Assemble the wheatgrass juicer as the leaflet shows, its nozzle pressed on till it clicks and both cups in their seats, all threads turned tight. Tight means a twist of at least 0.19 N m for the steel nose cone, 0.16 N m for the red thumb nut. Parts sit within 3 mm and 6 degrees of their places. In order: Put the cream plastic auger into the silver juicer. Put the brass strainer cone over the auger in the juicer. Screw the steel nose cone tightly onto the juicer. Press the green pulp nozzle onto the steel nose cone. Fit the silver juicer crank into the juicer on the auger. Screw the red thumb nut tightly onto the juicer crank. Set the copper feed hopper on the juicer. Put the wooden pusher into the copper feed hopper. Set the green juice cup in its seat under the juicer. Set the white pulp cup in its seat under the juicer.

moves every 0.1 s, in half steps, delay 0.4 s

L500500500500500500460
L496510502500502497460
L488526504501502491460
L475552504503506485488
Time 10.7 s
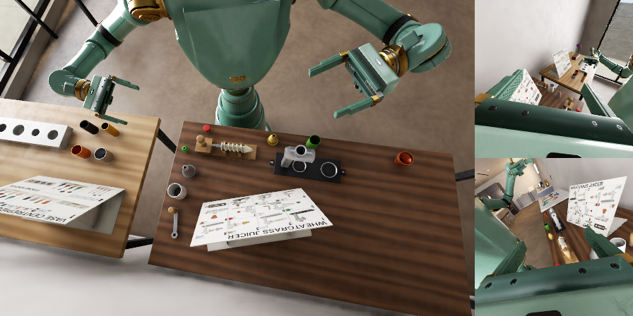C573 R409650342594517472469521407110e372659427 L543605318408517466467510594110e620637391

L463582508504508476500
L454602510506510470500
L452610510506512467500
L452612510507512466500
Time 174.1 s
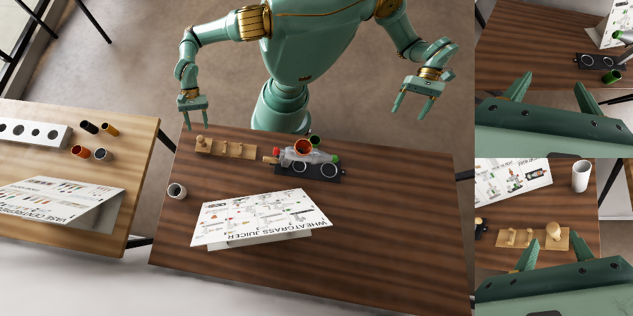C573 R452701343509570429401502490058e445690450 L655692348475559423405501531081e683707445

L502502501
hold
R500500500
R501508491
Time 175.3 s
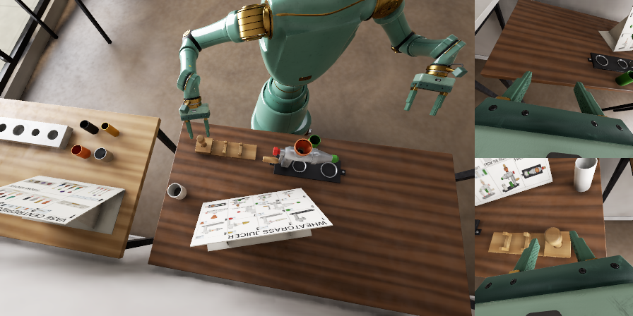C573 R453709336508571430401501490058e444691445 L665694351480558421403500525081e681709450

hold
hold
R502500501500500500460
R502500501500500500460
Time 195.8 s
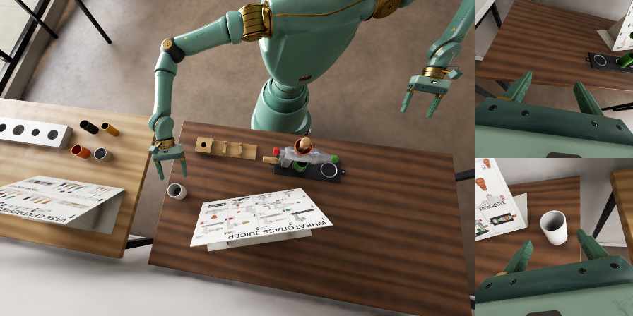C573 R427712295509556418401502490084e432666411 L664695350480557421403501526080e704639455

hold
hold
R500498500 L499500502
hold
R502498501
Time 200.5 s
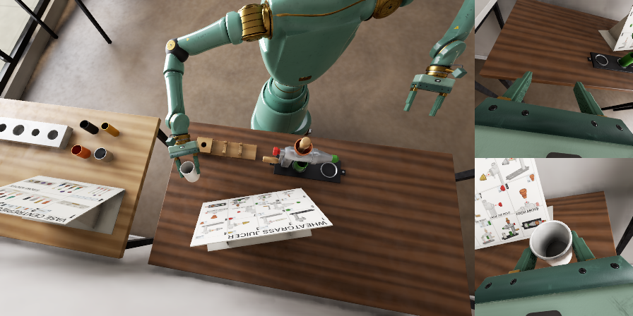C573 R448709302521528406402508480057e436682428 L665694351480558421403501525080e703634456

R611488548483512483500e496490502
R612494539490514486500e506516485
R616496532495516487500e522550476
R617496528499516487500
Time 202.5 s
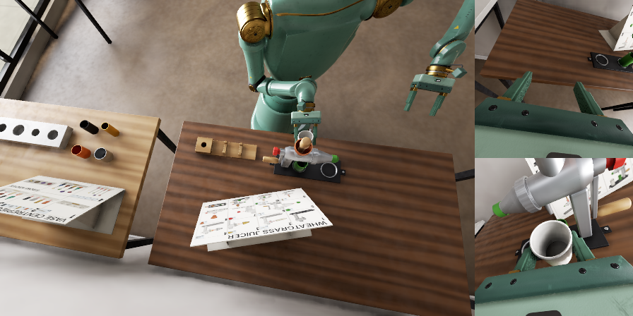C573 R566712324500542409401514507057e523728411 L665694351480558421403501525080e703634456

R528522442507492505500
R509518452
R501514467
R497508483
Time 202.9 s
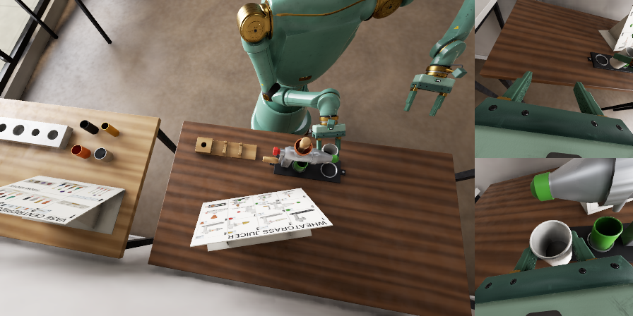C573 R584715313507555417400502494057e533722398 L665694351480558421403501525080e703634456

hold
R496500499
hold
hold
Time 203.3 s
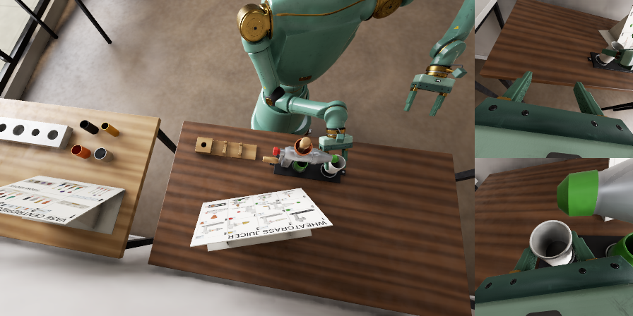C573 R589718303508558419401500490057e534718390 L665694351480558421403501525080e703634456

hold
hold
R497500500
hold
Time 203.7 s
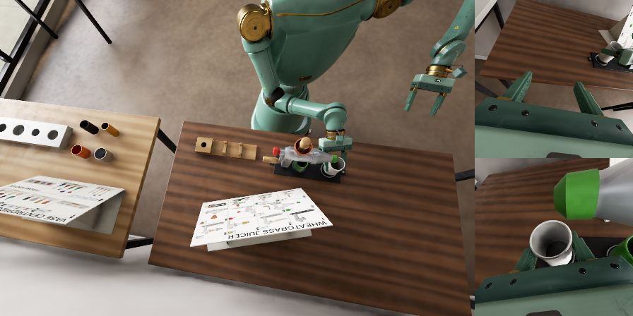C573 R588719302508558419400501490057e534718389 L665694351480558421403501525080e703634456

R500500500
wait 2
R498506499502500501500
R498514499
R498518499502500501500
R499518502
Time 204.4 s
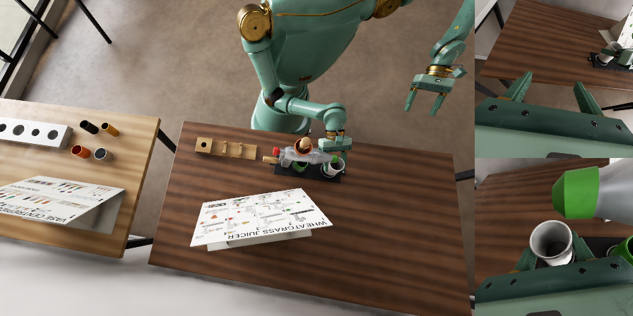C573 R588719302508558419400501490057e533718389 L665694351480558421403501525080e703634456

R499516502
R500512500
hold
hold
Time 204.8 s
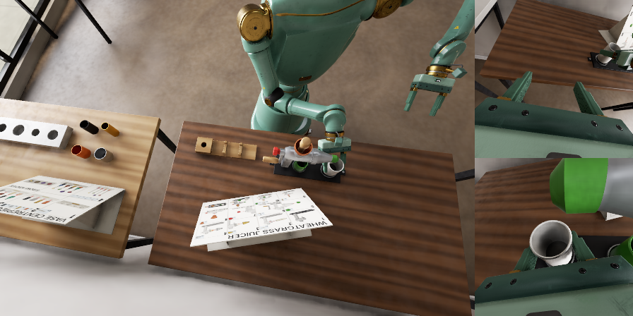C573 R588722302508559419400500490057e533718389 L665694351480558421403501525080e703634456

hold
R499500502500500500521
R499498502
hold
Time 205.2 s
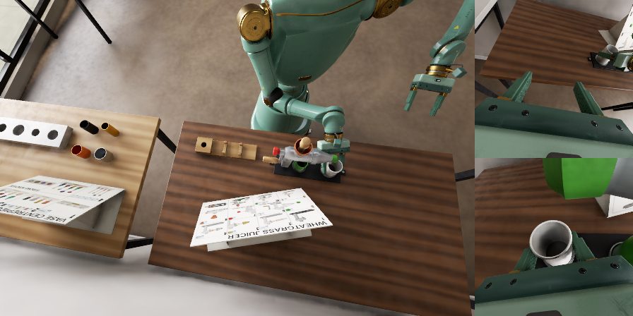C573 R588724302508559419400500490057e532718389 L665694351480558421403501525080e703634456

hold
hold
hold
R499486516
R496472537
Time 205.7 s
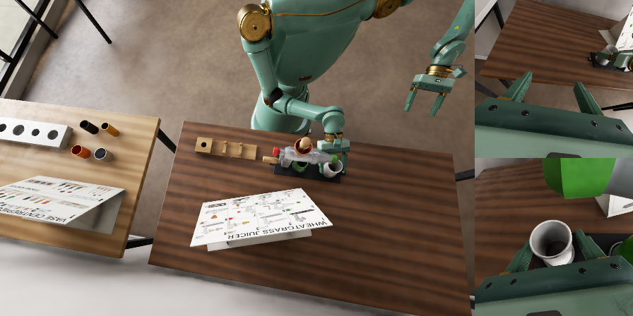C573 R588724302508559419400500490078e532718389 L665694351480558421403501525080e703634456

R493452563e510512534 L499498502
R490434581e508510530
R488420587e506502512
R487416579e509496497
R489430558502500501500e514492490
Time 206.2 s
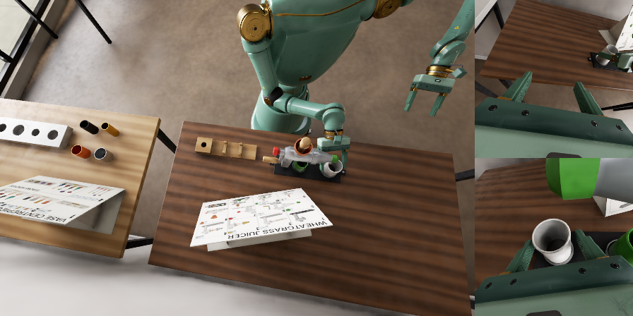C573 R588721305508559419400500490078e533719392 L665694351480558421403501525080e703634456

R493452539e515490493
R496476519e508494496
hold
hold
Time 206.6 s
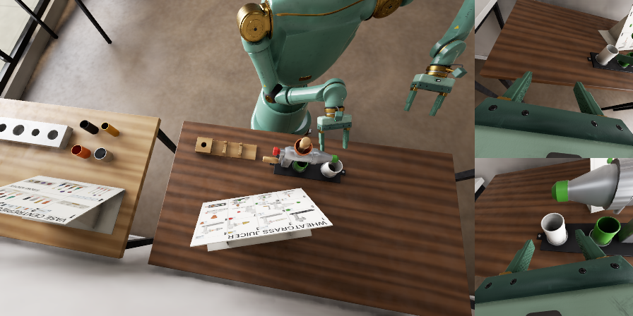C573 R585704324509558419401500489078e535720395 L665694351480558421403501525080e703634456

hold
R499498502
hold
hold
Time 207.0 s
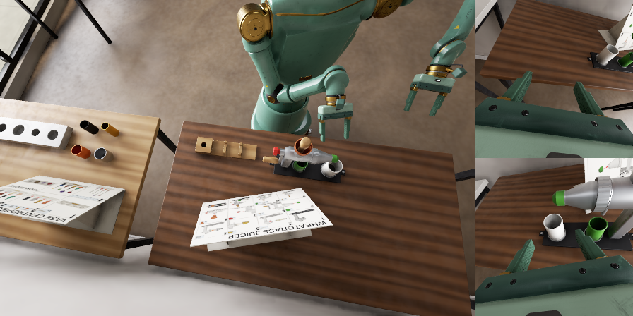C573 R585700327508559420401499489078e536719394 L665694351480558421403501525080e703634456

hold
hold
hold
hold
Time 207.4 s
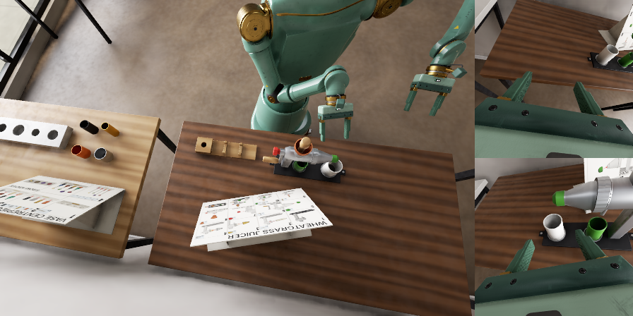C573 R585700327508559420401499490078e536719394 L665694351480558421403501525080e703634456

hold
hold
hold
hold
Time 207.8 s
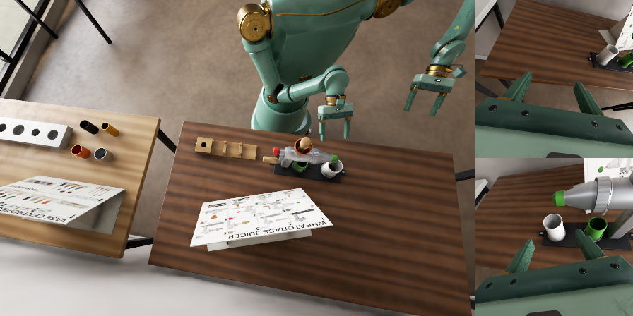C573 R585700327508559420401499490078e536719394 L665694351480558421403501525080e703634456

hold
hold
hold
hold
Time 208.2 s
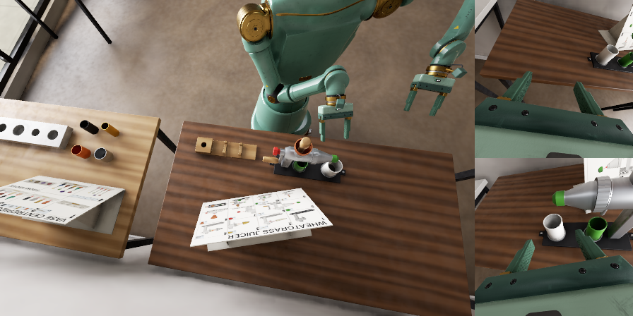C573 R585700327508559420401499490078e536719394 L665694351480558421403501525080e703634456

done
